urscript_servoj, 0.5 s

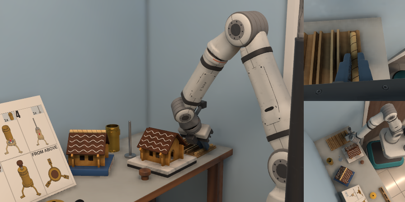R joints -10 21 124 116 -46 129, 532 -65 26, 25 -62 -75, -93 -37 0, 12. Torso joints 362. Camera -738 961 568, 82 -52 -22, -53 -85 -1
servoj([-0.1725, 0.3634, 2.1603, 2.0272, -0.8093, 2.2497])
rq_move(228)
set_torso([0.362])

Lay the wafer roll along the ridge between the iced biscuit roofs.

servoj([-0.1732, 0.3056, 2.1435, 2.0879, -0.8445, 2.1609])
rq_move(232)
